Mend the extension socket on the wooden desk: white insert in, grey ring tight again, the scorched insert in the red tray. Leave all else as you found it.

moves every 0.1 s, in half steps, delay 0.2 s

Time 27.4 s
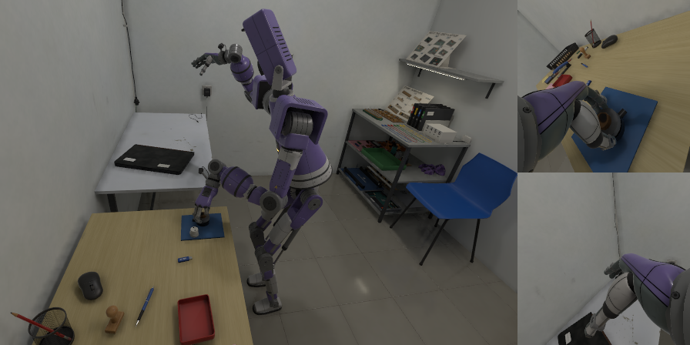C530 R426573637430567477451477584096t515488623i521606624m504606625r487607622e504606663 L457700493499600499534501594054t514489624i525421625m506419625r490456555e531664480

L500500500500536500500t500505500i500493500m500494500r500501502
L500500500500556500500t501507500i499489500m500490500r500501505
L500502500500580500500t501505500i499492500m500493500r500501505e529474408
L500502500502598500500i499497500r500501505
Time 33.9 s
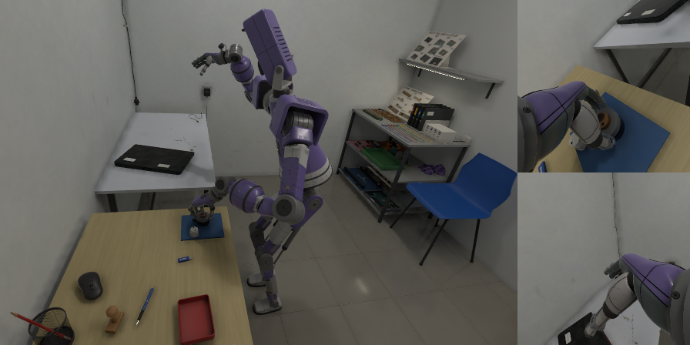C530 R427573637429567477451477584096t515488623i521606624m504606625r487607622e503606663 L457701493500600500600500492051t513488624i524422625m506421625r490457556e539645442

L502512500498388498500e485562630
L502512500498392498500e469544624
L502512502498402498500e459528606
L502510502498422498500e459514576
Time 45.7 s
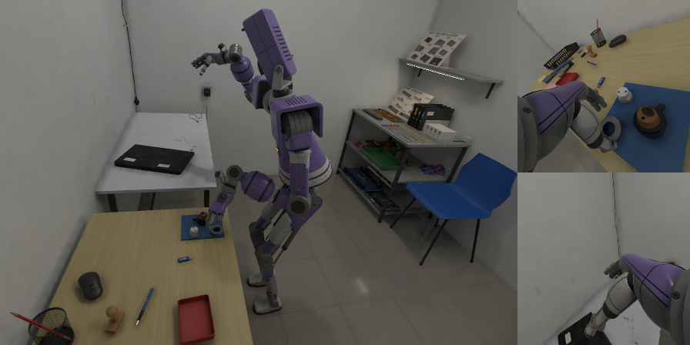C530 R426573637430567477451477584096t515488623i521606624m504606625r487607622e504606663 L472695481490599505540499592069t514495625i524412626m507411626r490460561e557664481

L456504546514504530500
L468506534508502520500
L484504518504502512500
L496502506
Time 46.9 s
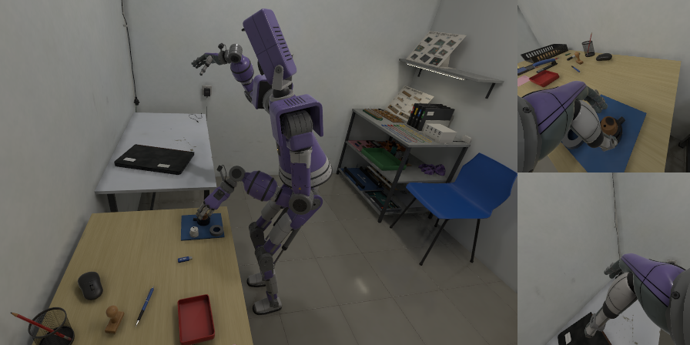C530 R426573637430567477451477584096t515488623i521606624m504606625r487607622e504606663 L459695493463591518544500590053t515488625i524420626m507420626r490460566e560664485

L496506502t500490500i500508500m500506500
Lt500490500i500506500m500506500
Lt500499499i500502499m500503499
Lt500497498i499504499m500505498r500500498
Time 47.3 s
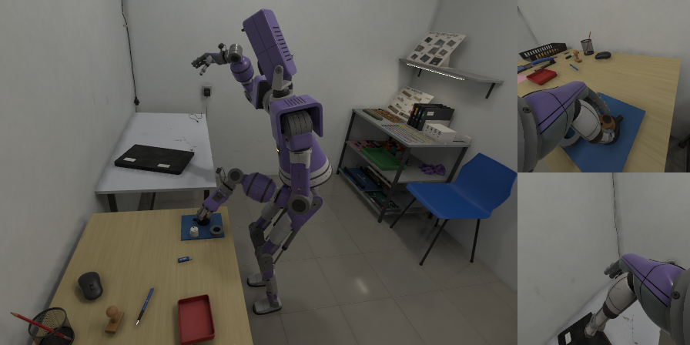C530 R426573637430567477451477584096t515488623i521606624m504606625r487607622e503606663 L458698493463591518544500590029t515476625i524433626m507432626r490460566e559665484

Lt501491497i499505498m499507497r500500497
Li499504499m499505498r500500497
Lt500492499m500505499r500500497
L500498500r500500497
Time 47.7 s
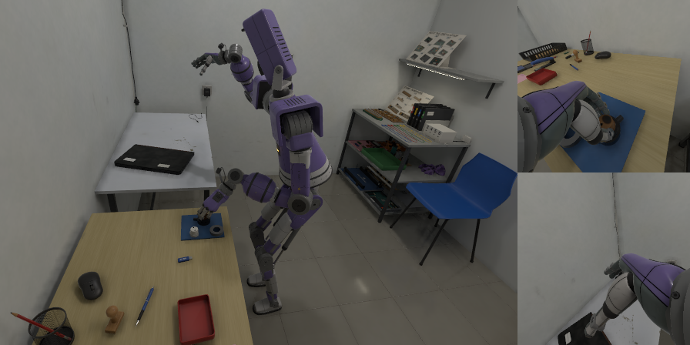C530 R426573637430567477451477584096t515488623i521606624m504606625r487607622e503606663 L458698494463591518544500590025t515475624i524435625m506435625r490460563e559665485

L500484500r500500497
L500468500r500500497
L500458500
L500458500r500499498
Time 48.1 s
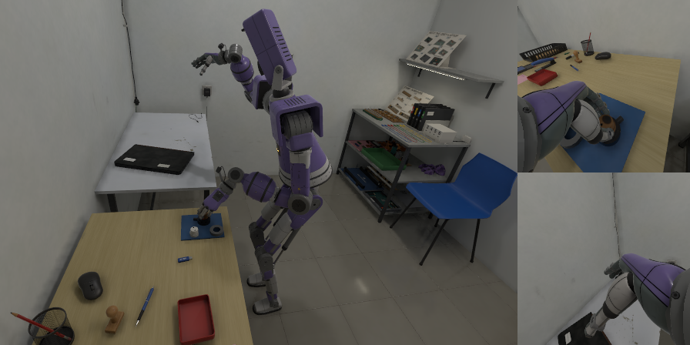C530 R426573637430567477451477584096t515488623i521606624m504606625r487607622e503606663 L458696494463591518544500590025t515475624i523435625m507435625r490460559e559665485

L500476500
L500492500
Lr500499499
hold
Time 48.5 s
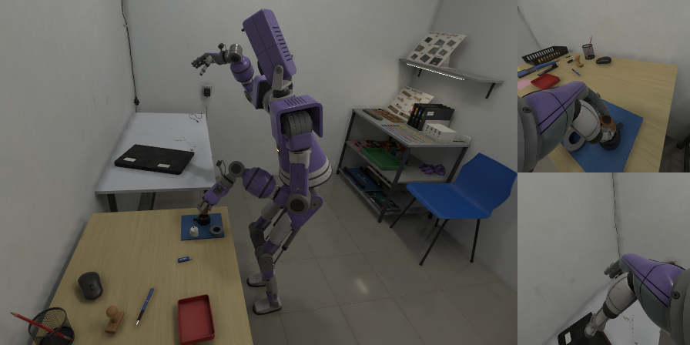C530 R426573637430567477451477584096t515488623i521606624m504606625r487607622e503606663 L458689494463591518544500590025t515475624i523435625m507435625r490459557e557665485

L500498496500498500500
L502492476500492498500r499499499e496498490
L505484450500486496500e494498482
L509480422500480496500e496498476
L511478404500476496500e496498474
L511478392498474496500e494496472
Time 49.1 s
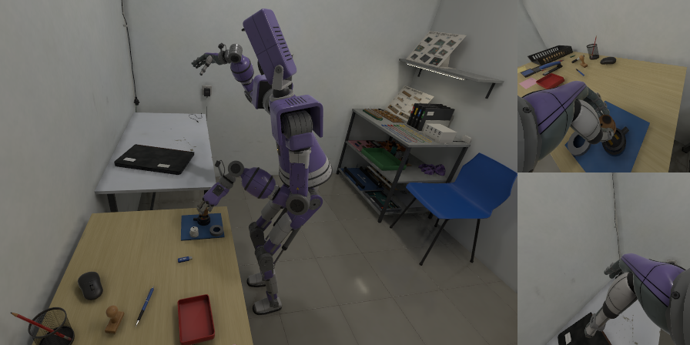C530 R426573637430567477451477584096t515488623i521606624m504606625r487607622e504606663 L459687488463592516538500592025t515475624i523435625m507435625r489457556e557665484

L511480388498472496500e492494470
L513488390498472496500e492494470
L513492388498472498500e490494470
L513494386498470500500e488494472
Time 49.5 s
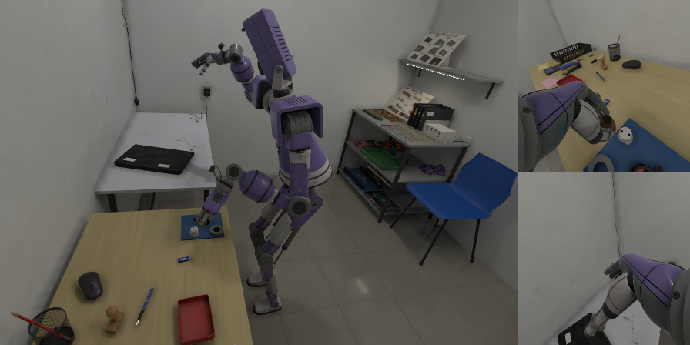C530 R426573637430567477451477584096t515488623i521606624m504606625r487607622e504606663 L461683465463593509520499598025t515475624i523435625m507435625r489457556e555664477

L513496388498470500500t500491498m499506498e486492472
L513498386498472498500t500490498i500504500m499507498e484492472
L511500388498472500500t500488497i500505499m500507497e480492470
L511502390498472500500t500487497m500507497e480492472
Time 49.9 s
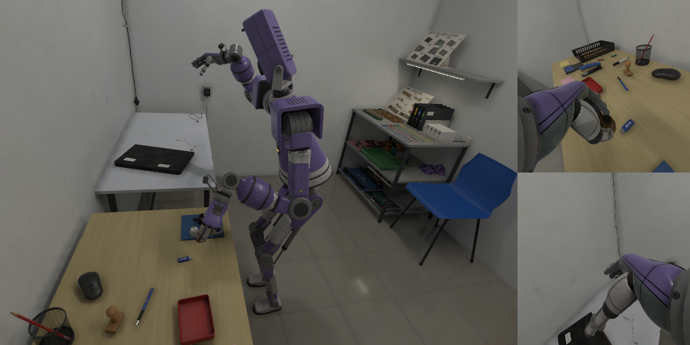C530 R426573637430567477451477584096t515488623i521606624m504606625r487607622e504606663 L464682441463593500499499600025t515475624i523435625m506435625r489457556e553662471

L513504386498470502500t501486496i499507498m500509497e476490470
L513510386498470502500i499506499e474488472
L513516390498472502500e472488472
L511520394498474504500e472488474
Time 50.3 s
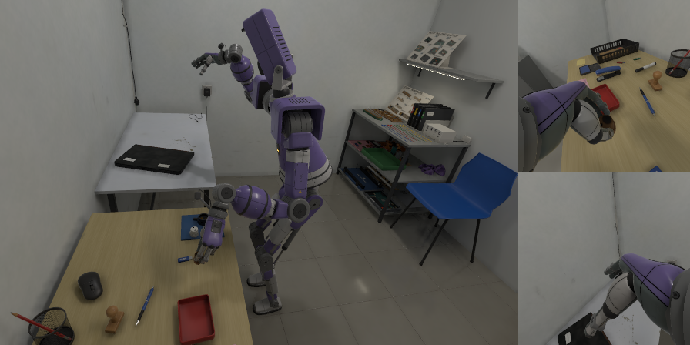C530 R426573637430567477451477584096t515488623i521606624m504606625r487607622e503606663 L467683416464593492478500597024t515475624i524436625m506435625r489457556e549660464

L513526398498474504500e470488474
L511526414496476504500e470488478
L507524432496480502500
L505518448498486502500
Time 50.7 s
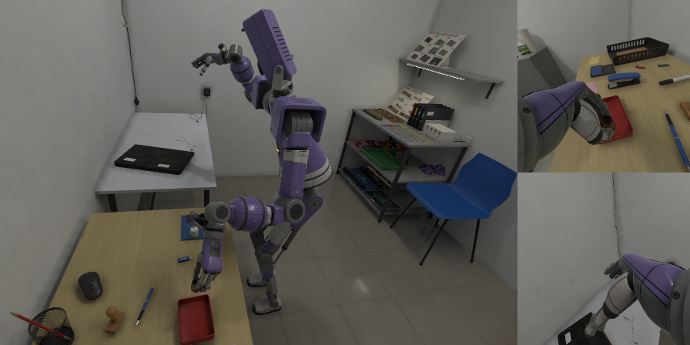C530 R426573637430567477450477584096t515488623i521606624m504606625r487607622e503606663 L470687392464592484459499591024t515475624i524436626m506436626r489457556e542658458

L504514466498492502500
L502508484
L500502496498498500500
hold
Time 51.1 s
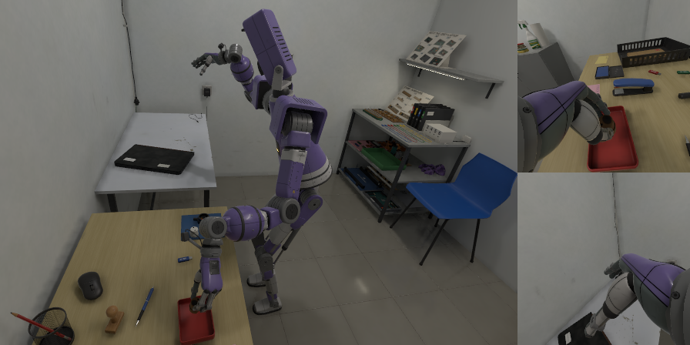C530 R426573637430567477451477584096t515488623i521606624m504606625r487607622e503606663 L471691380465591479449499586024t515475624i524436626m506436626r489457556e538656455

hold
L498518502
L498536502
L498544502
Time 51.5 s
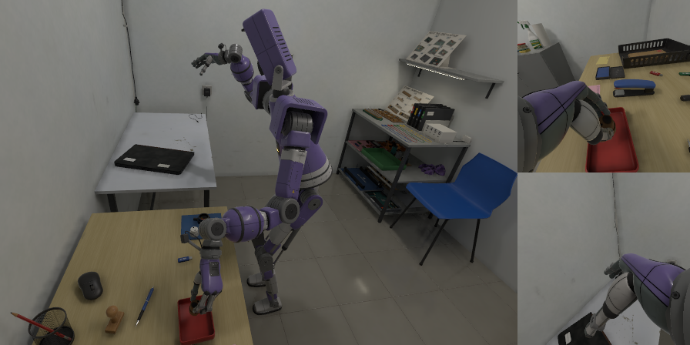C530 R426573637430567477451477584096t515488623i521606624m504606625r487607622e503606663 L471692380465591478448500585024t515475624i524436626m506436626r489457556e537656455

L498540500
L498532500
L498522500
L498510500
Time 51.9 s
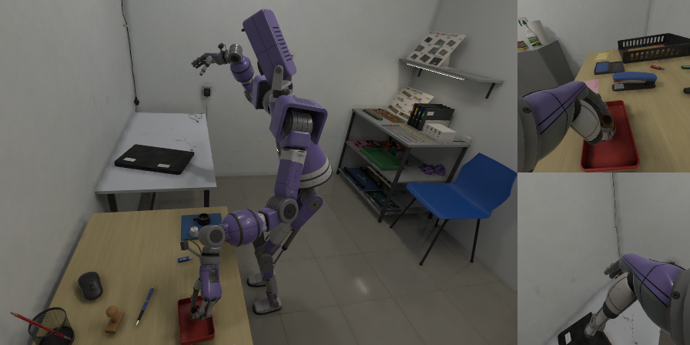C530 R426573637430567477451477584096t515488623i521606624m504606625r487607622e503606663 L471701380465591479448500586024t515475624i524436626m506436626r489457556e536656457

hold
hold
Lt500490498i499505499m500507498
L500500500502498500500t500496499i500502499m500502499
Lt500501500i500499500m500499500
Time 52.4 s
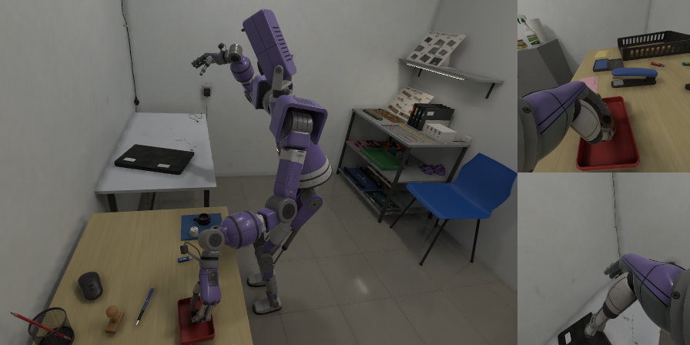C530 R426573637430567477451477584096t515488623i521606624m504606625r487607622e503606663 L471703380465591478448500586024t515475624i524436626m506436626r489457556e535657457

L500496500500502500500t500501500i500498500
L500480504t500501500i500498500m500498500
L500460508t500502500i500497500m500498500
L496438524498506500500t500505500i500493500m500493500r500501502e520500496
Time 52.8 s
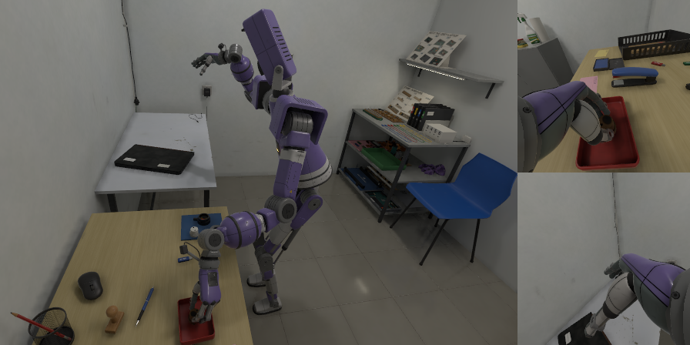C530 R426573637430567477451477584096t515488623i521606624m504606625r487607622e503606663 L471703380465591479448500585028t515477624i524435626m506434626r489457556e535656457

L490428544496516498500t500511500i500487500m500488499r500501505
L485436572494526496500t500515501i500484500m500484500r501503506
L481450592492532494500t500517501i500483500m500483500r501502506
L479468604488538494500t500510500r500501505e546510520
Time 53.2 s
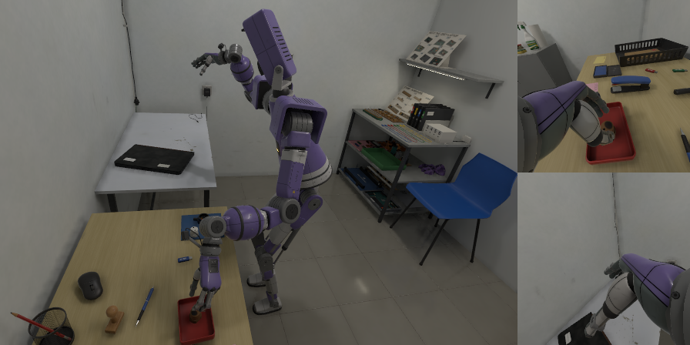C530 R426573637430567477451477584096t515488623i521606624m504606625r487607622e503606663 L470691385464591479453502588041t515482624i524427626m507426626r489458558e539657457

L479482610486544494500t500503499
L479492610486548492500r500500502
L477496610486552492500
L479498608484552492500e546494502
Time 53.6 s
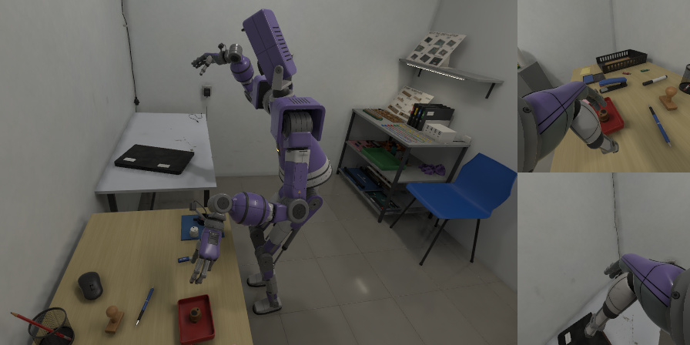C530 R426573637430567477451477584096t515488623i521606624m504606625r487607622e503606663 L465683407463591481479511597072t515497625i524410626m507410626r490460565e549659462

L479502612482554492500e542490496
L479504612484554492500e530492494
L477504608488552488500e512494490
L475506610494550476500e480498486
